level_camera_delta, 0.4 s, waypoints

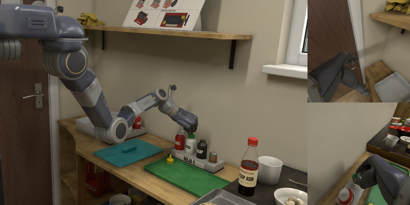R 191 452 1300, 28 82 50, 89 -2 -46, 7, tips 15 29 125, 16 58 126, 7 44 65, -10 42 58, -22 41 53. L -495 140 1575, 37 88 30, 63 0 -78, 96, tips 15 12 123, 21 -106 124, 4 -106 125, -13 -107 122, -28 -104 102. Base. Camera 602, 1 25 97, 100 -5 0

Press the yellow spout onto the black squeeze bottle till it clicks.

R413569452502500500515t500492500i499514500m500500508r500498507l500499506 L500500500500500500500 B500500500
